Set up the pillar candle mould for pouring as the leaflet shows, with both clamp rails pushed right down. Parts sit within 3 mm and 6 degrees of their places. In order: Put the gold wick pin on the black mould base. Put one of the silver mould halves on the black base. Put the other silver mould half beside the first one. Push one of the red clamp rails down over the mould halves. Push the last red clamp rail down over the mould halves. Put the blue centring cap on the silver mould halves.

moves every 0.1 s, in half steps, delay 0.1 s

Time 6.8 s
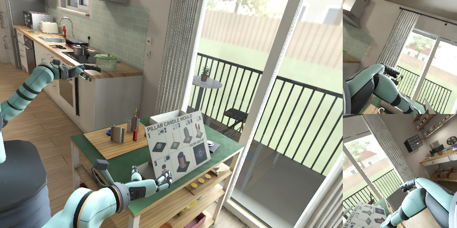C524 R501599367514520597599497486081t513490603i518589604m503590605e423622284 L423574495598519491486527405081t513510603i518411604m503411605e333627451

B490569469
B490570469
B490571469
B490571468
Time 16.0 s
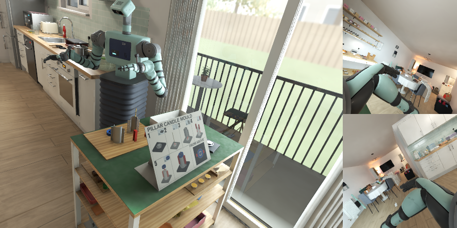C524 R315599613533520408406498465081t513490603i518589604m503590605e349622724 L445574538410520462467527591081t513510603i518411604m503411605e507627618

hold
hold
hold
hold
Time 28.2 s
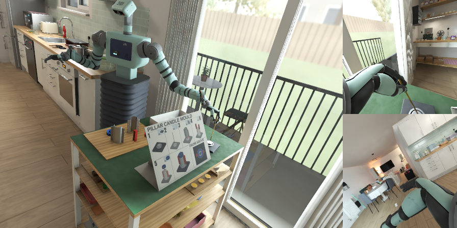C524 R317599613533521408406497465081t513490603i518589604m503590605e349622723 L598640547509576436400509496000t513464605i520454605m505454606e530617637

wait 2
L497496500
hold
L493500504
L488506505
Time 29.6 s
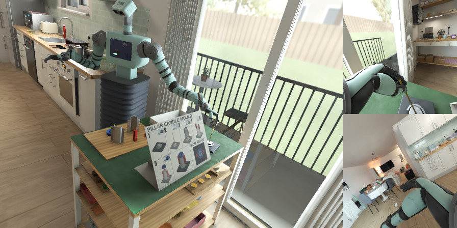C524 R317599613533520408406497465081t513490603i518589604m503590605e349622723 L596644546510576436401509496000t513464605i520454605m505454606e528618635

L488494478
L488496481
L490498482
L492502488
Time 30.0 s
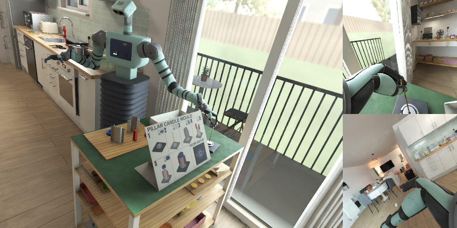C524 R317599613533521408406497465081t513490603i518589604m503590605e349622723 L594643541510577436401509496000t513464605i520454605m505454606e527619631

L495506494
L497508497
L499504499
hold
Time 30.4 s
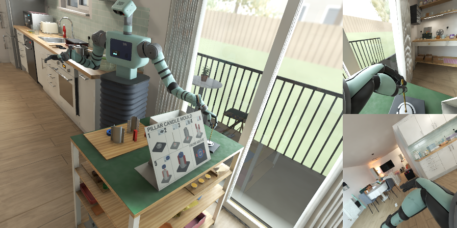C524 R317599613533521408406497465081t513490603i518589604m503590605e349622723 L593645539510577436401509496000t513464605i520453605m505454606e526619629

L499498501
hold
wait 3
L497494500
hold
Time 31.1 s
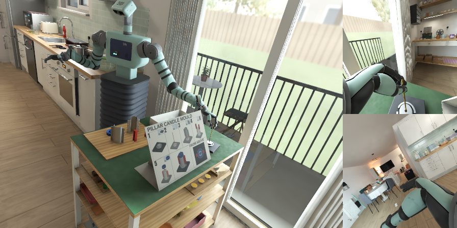C524 R317599613533521408406497465081t513490603i518589604m503590605e349622723 L593646539510577436401509496000t513464605i520453605m505454606e526619630

L499496501
hold
hold
Lt500498500m500501500
Lt500501500i500501500m500501500
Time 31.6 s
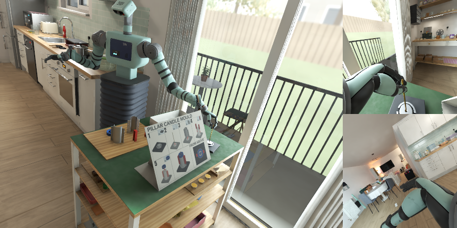C524 R317599613533521408406497465081t513490603i518589604m503590605e349622723 L593645539510576436401509496000t513464605i520453605m505454606e526619630

Li500499500m500499500
Lt500501500i500498500m500498500
Lt500502500i500497500m500497500
Lt500503500i500496500m500496500
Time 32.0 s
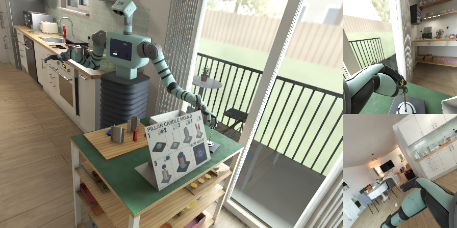C524 R317599613533521408406497465081t513490603i518589604m503590605e349622723 L593645539510576436401509496001t513466605i521452605m505453606e526619630

Lt500509499i500493500m500493499
Li500495500
Li500498500m500497500
hold
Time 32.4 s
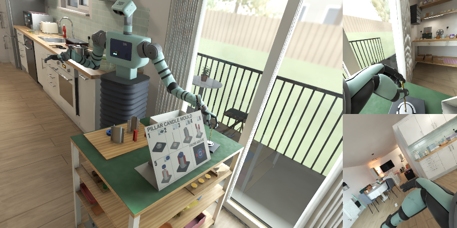C524 R317599613533521408406497465081t513490603i518589604m503590605e349622723 L593645539510576436401509496015t513473604i521446605m505446605e526619630

hold
hold
L497484511e505496514
L493470519e507498526
L487470522500502500500
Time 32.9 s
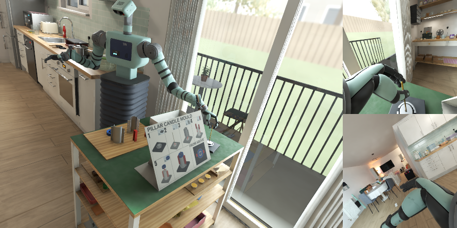C524 R317599613533521408406497465081t513490603i518589604m503590605e349622723 L592644540510576436401509496016t513475604i521446605m505446605e526619631

L476474519500504500500
L458480511501510501500
L439486501501516501500
L421490499503520500500
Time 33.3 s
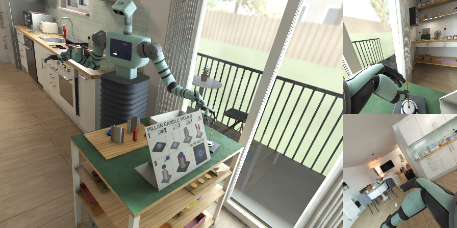C524 R317599613533520408406497465081t513490603i518589604m503590605e349622723 L587639544507577436400509500016t513475604i521446605m505446605e526620637

L408488497504522502500i499499500
L401488495503524503500i499500501e483510529
L398490495503526503500e486506526
L397492490504526502500i500501500e485508519
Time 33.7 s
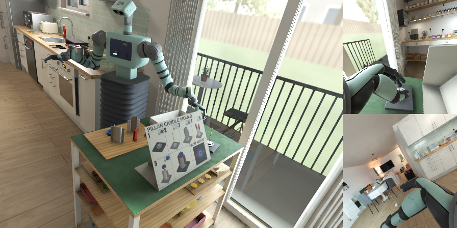C524 R317599613533521408406497465081t513490603i518589604m503590605e349622723 L568637544497578437402508515016t513475604i520446605m505446605e521623643

L399494486504526502500e485508511
L399498483504526502500e484510503
L399500478504526502500t500501500e485508495
L401504473504526502500t500499500e485508486
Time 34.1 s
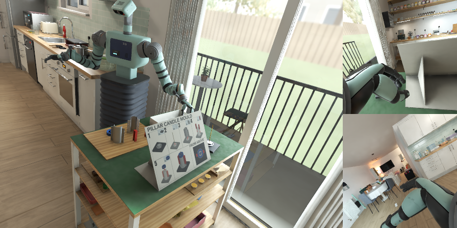C524 R317599613533520408406497465081t513490603i518589604m503590605e349622723 L545636542485580441406507533016t513475604i520447605m505446605e518625645

L403504469504526502500e485508481
L404506465503526500500e486508475
L406510464503526500500e485508471
L407510462504526502500e485506465
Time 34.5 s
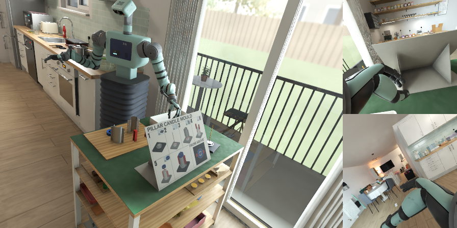C524 R317599613533520408406497465081t513490603i518589604m503590605e349622723 L524638536474581448414506551015t513474604i520447605m505446605e514627641

L407510462504524502500t500501500e484506461
L407510462503524500500t500500501e482504459
L407510462503524500500
L406508464503526500500
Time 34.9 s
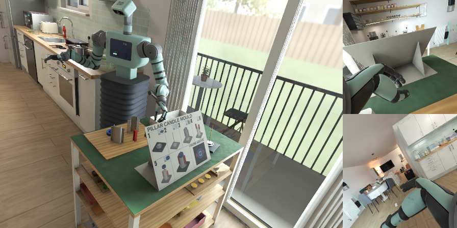C524 R317599613533521408406497465081t513490603i518589604m503590605e349622723 L503641528466583455425504566016t513475604i520447605m505446605e510629633

L407508465504526499500
L407506468504524499500
L404506468503524500500m500501500
L403504469503524500500
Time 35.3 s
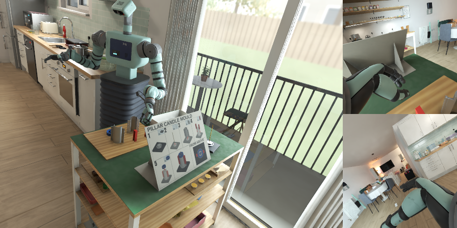C524 R317599613533521408406497465081t513490603i518589604m503590605e349622723 L482643520459584465438503579015t513474605i520447605m505446605e504629623

L405502472503524500500e474490450
L412502474503524500500
L426502478501520499500
L446502484501514499500
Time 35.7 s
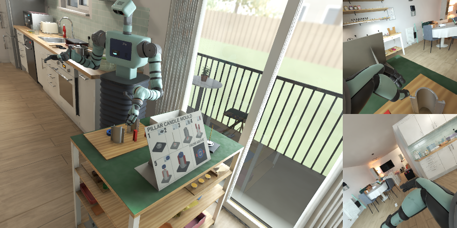C524 R316599613533521408406497465081t513490603i518589604m503590605e349622723 L461645514454585475454501589015t513474605i520447605m505447605e497628613

L465500491501510499500
L483496496
hold
hold
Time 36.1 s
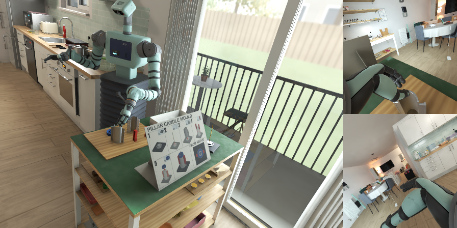C524 R316599613533521408406497465081t513490603i518589604m503590605e349622723 L452645512454586480461501592015t513474605i520447605m505447605e494626608

hold
L501498501
hold
L501498501
L504498502
hold
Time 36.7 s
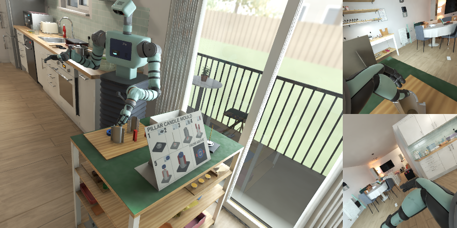C524 R316599613533521408406497465081t513490603i518589604m503590605e349622723 L452645512453586480461501592015t513474605i520447605m505447605e494626608

L501498501
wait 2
L503508500500500503500
L507518499500502503500
L504524499
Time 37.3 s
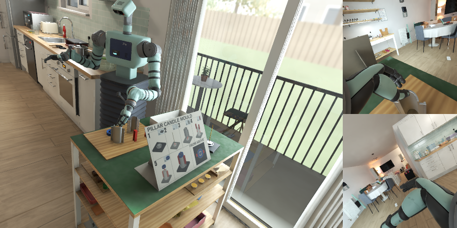C524 R316599613533521408406497465081t513490603i518589604m503590605e349622723 L452647512453586480461500592015t513474605i520447605m505447605e494627609

L503528500
L501524501
L501518501
L501508501
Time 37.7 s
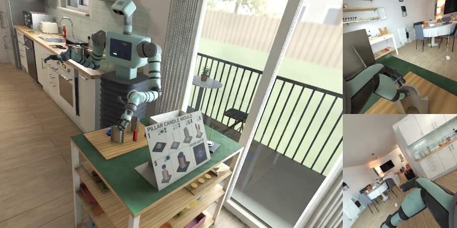C524 R317599613533521408406497465081t513490603i518589604m503590605e349622723 L453653512452586480462500592015t513474605i520447605m505447605e495627609

L501502501
hold
hold
Lt500495500i500503500m500503500
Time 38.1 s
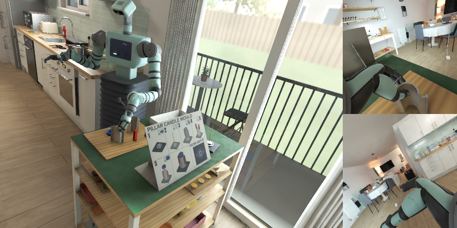C524 R316599613533521408406497465081t513490603i518589604m503590605e349622723 L453654512452585480462500592015t513474605i520447605m505447605e495627610

Lt500493500i500505500m500505500
Lt500493499i500505500m500505500
Lt500493499i500505500m500505500
Lt500494500i500505500m500505500
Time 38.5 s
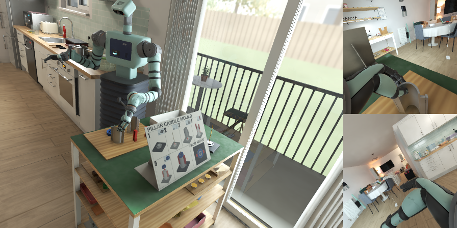C524 R316599613533521408406497465081t513490603i518589604m503590605e349622723 L453654512452585480462500592003t513468605i520451605m505452606e495627610

Lt500497500i500505500m500502500
Lt500498499i500502500m500502499
Lt500494497i499502498m500504497
Lm500504498
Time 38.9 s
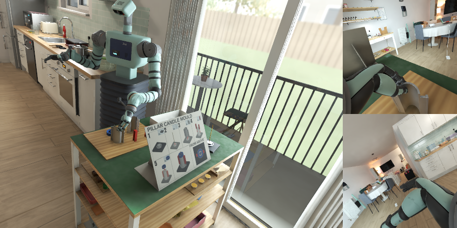C524 R317599613533521408406497465081t513490603i518589604m503590605e349622723 L453654512452585480462500592000t513467605i520454606m506454606e495627610

Lt500492498i499503499m499504499
hold
hold
hold
L500486500
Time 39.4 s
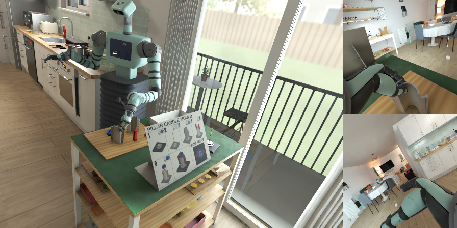C524 R316599613533520408406497465081t513490603i518589604m503590605e349622723 L453654512452585480462500592000t513466605i520454606m505454606e495627610

L500476500
L501474501
L501476501
L501484501
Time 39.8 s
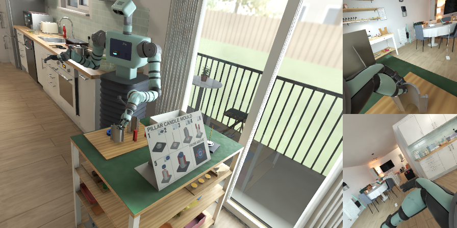C524 R316599613533521408406497465081t513490603i518589604m503590605e349622723 L453651512452585480462500592000t512466605i520454606m505454606e495627609

hold
hold
hold
L518492500500496500500
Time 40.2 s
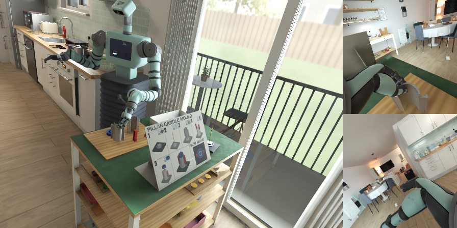C524 R316599613533521408406497465081t513490603i518589604m503590605e349622723 L453649512452586480462500592000t512466605i520454606m505454606e494627609

L540490496500492500500
L564486496501488501500
L585484496501484501500e538494506
L598480498501482501500e543492509
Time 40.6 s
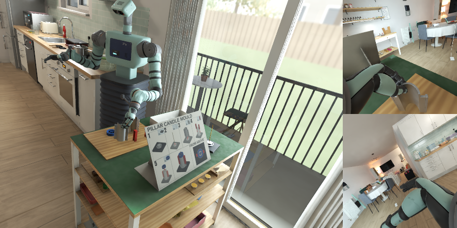C524 R316599613533521408406497465081t513490603i518589604m503590605e349622723 L461648511453585478457500590000t512466605i520454606m505454606e497626610

L602478503501482501500e542492514
L601476511503480500500e540492521
L602478521503480500500
L600478528500480500500
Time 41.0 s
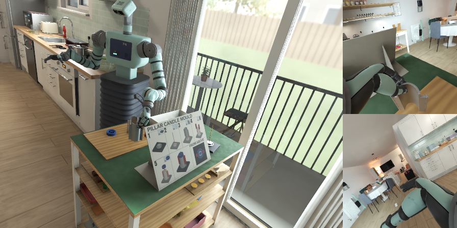C524 R317599613533521408406497465081t513490603i518589604m503590605e349622723 L483644511456585473444498583000t512466605i520454606m505454606e507625613

L599478532500480500500
L597480536503480500500
L596482541503480500500
L596484541503480500500
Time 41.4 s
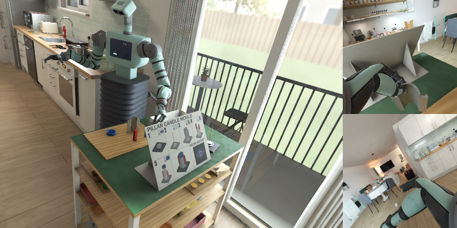C524 R317599613533520408406497465081t513490603i518589604m503590605e349622723 L505640517460585467432497574000t512466605i520454606m505454606e515623620

L595484543501480501500
L594486545501480501500
L594490545503480500500t502493498m500505498
L592494546503480500500
